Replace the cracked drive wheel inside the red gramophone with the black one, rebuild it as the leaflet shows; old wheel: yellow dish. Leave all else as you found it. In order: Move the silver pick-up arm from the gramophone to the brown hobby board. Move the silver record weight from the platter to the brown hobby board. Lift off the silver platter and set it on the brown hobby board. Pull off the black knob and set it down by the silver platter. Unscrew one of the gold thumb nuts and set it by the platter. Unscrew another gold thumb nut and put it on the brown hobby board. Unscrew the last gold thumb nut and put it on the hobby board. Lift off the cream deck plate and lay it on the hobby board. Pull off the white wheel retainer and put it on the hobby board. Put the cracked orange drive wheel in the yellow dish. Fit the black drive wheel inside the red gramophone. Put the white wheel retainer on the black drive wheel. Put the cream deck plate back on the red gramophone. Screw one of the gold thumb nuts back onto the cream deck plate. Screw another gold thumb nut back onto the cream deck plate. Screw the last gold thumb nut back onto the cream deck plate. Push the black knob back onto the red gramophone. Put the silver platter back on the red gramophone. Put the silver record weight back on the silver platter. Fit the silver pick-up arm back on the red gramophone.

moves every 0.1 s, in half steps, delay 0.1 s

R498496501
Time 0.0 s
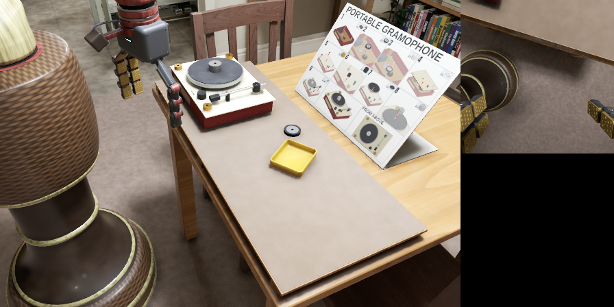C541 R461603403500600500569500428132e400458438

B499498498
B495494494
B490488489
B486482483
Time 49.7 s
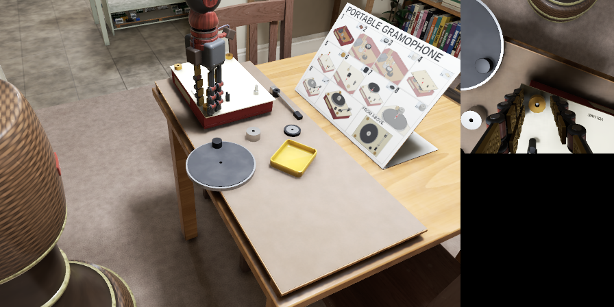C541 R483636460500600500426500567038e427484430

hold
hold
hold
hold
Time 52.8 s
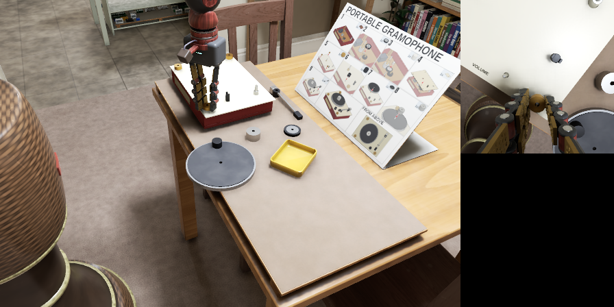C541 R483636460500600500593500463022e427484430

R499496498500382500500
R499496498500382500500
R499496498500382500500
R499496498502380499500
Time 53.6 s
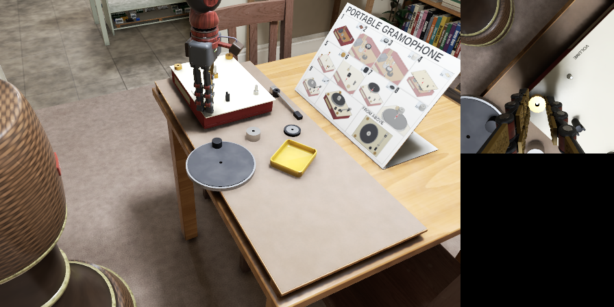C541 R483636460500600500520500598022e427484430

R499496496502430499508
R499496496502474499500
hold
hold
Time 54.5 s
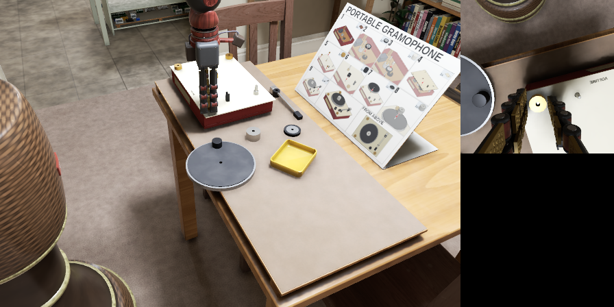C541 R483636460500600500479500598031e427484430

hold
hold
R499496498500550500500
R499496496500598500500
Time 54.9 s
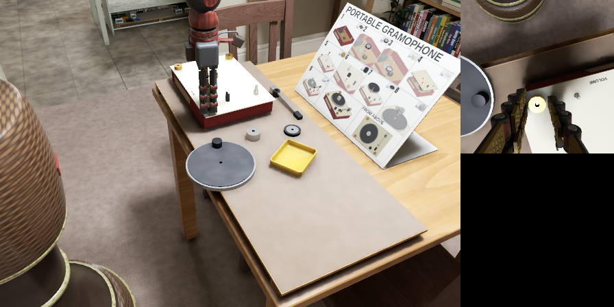C541 R483636460500600500479500598031e427484430

R499496496500618500500
R499496496500620500500
R499496498500620500500
R499498498498620501500
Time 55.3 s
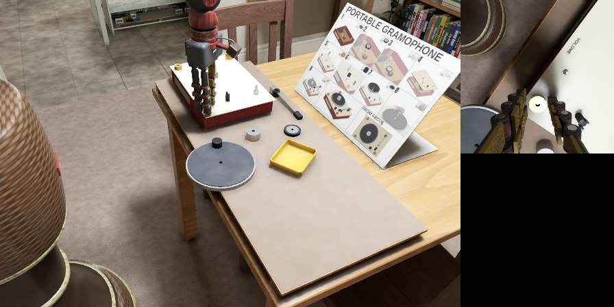C541 R483636460500600500554500584031e426484430

R499498498498620501500
R499498498500620500500
R498496499500620500500
R497496497500620500500
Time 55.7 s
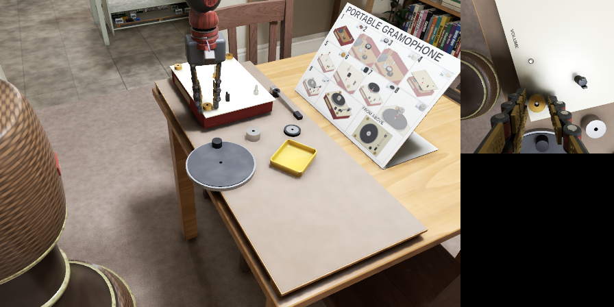C541 R483636460500600500600500500031e426484430

R499496496500620500500
R499498496500622500500
R499496498500622500500
R499496498500620500500
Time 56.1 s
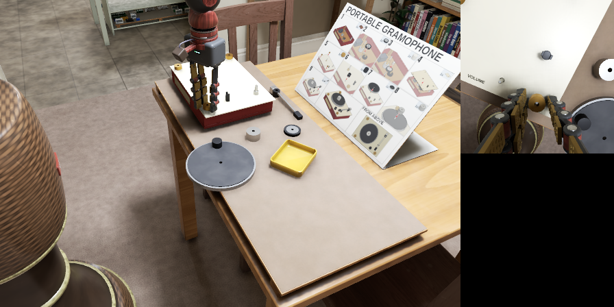C541 R483636460500600500571500430031e426484430

R499496498500620500500
R498498499500620500500
R498498499500620500500
R498496499500620500500
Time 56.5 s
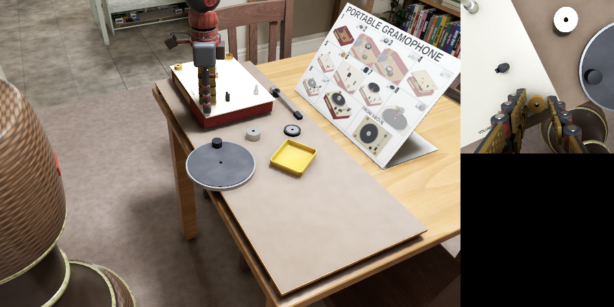C541 R483636460500600500491500400031e426484430

R499496498500620500500
R499496498500620500500
R499498496500620500500
R499496496500620500500
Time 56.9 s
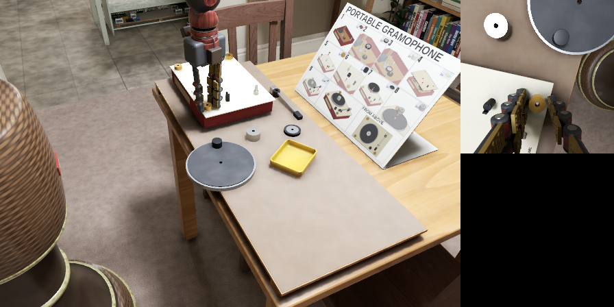C541 R483636460500600500411500454031e426484430

R498496499500620500500
R499496498500620500500
R499498498500620500500
R499498498500612500488
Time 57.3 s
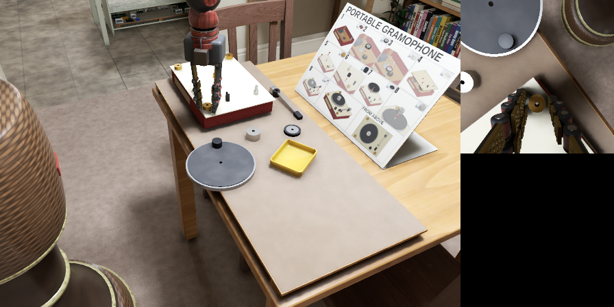C541 R483636460500600500404500529031e426484430

R499496498500570500500
R499496496499526498500
hold
R498498499500500500500
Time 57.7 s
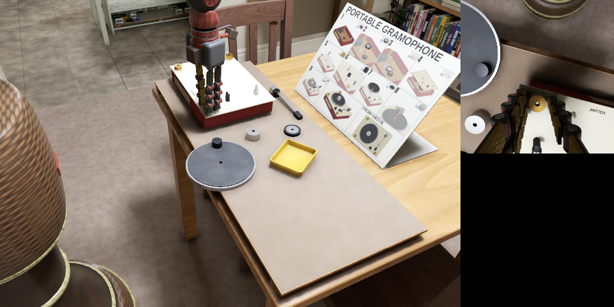C541 R483636460500600500433500574031e426484430

hold
hold
hold
R501496498502492499495
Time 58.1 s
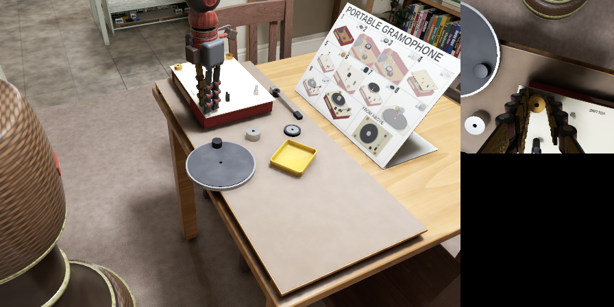C541 R483636460500600500433500574023e426484430

R499496498502450499500
R499496498500406500500
R499496498500384500500
R499496498502380499500
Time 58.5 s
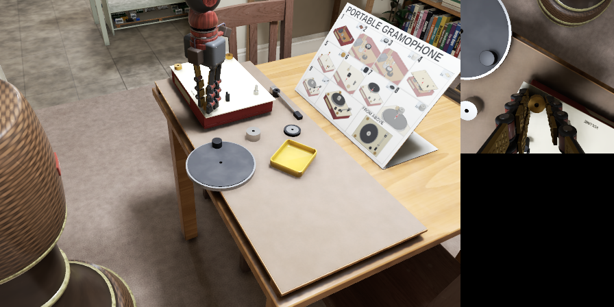C541 R483636460500600500411500546023e426484430

R499496498502380499500
R499496498502380499500
R499496498502380499500
R499496498502380499500
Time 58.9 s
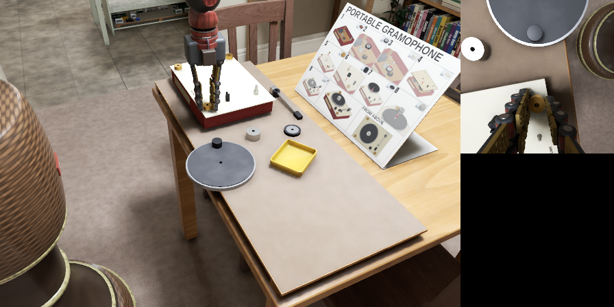C541 R483636460500600500408500461023e426484430

R499496498502380499500
R499496498500380500500
R499496498500380500500
R498496499502380499500
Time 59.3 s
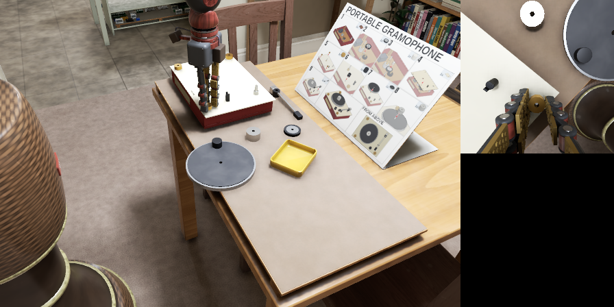C541 R483636460500600500472500404023e426484430

R498496499502380499500
R498496499502380499500
R498496499500378500500
R497496497500378500500
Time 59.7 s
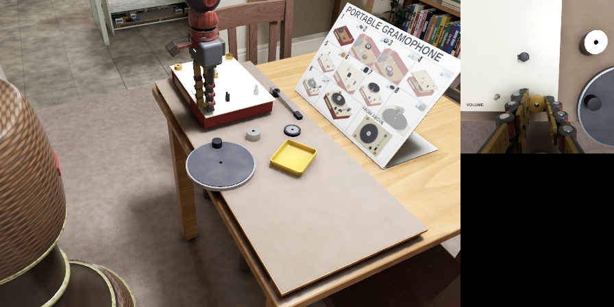C541 R483636460500600500556500417023e426484430

R497496497500380500500
R497496497500380500500
R497496497500380500500
R497496497500380500500
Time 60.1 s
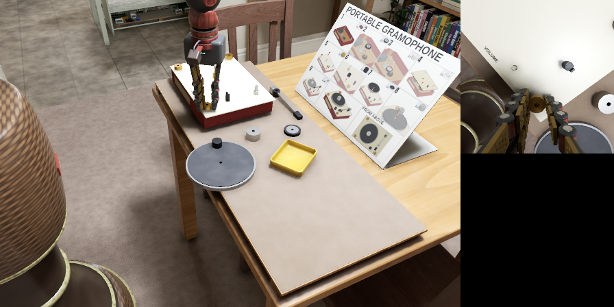C541 R483636460500600500600500492023e426484430

R499496496500380500500
R499496496500380500500
R499496496500380500500
R499496496500378500500
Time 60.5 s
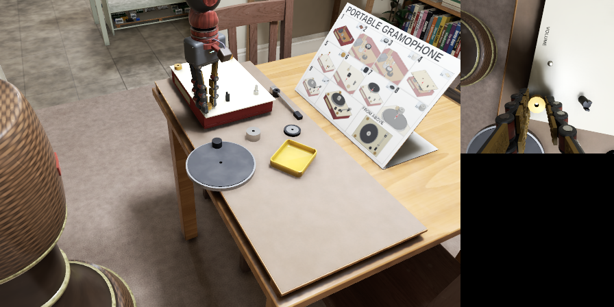C541 R483636460500600500570500572023e426484430

R499496496500378500500
R499496496502388499510
R499496496502430499508
R499496496500474500500
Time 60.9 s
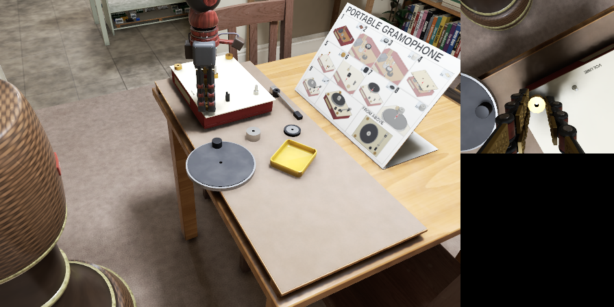C541 R483636460500600500490500600023e426484430

hold
hold
hold
hold
hold
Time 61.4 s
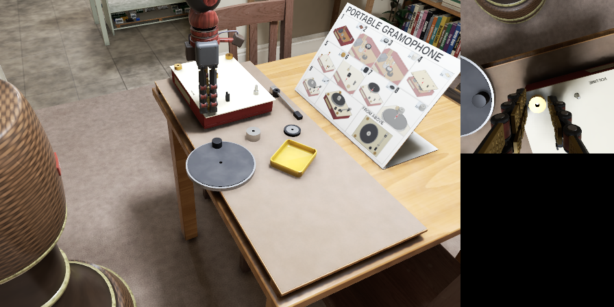C541 R483636460500600500479500598031e426484430

R499496498500548500500
R499496498500598500500
R499498498500620500500
R499498496500620500500
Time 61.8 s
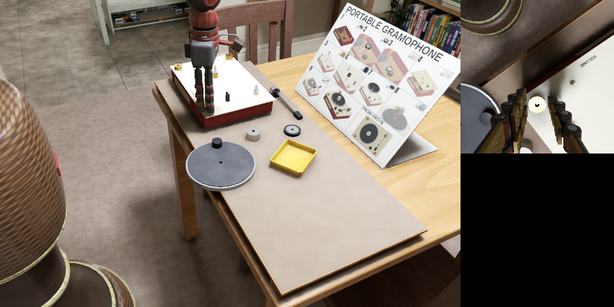C541 R483636460500600500524500597031e426484430

R499498496500620500500
R499496496500620500500
R499496498498620501500
R499496498498620501500
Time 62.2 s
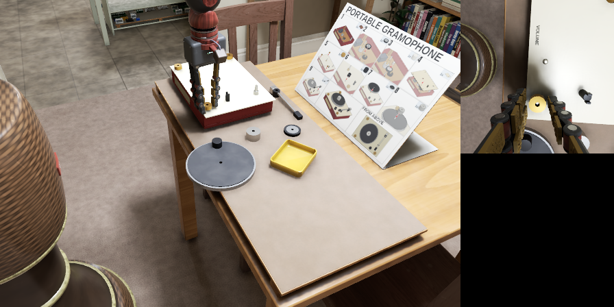C541 R483636460500600501590500543031e426484430

R499496498500620500500
R499496496500620500500
R499496496500620500500
R499498498500620500500
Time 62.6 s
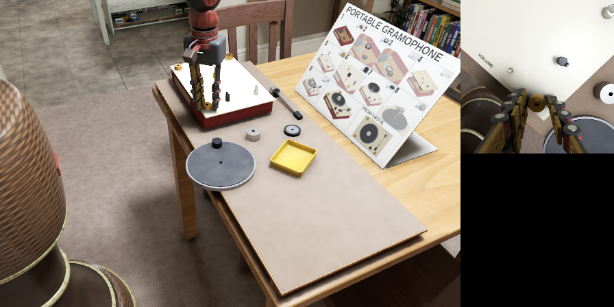C541 R483636460500600500585500447031e426484430

R498498499500620500500
R498496499500620500500
R498496499500620500500
R499496496500620500500
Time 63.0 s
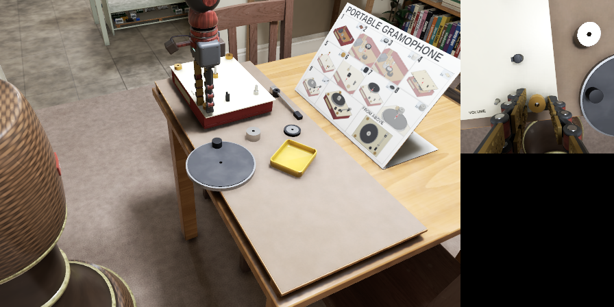C541 R483636460500600500513500401031e426484430

R499498496500620500500
R499496498500622500500
R498496499500622500500
R499496498500620500500
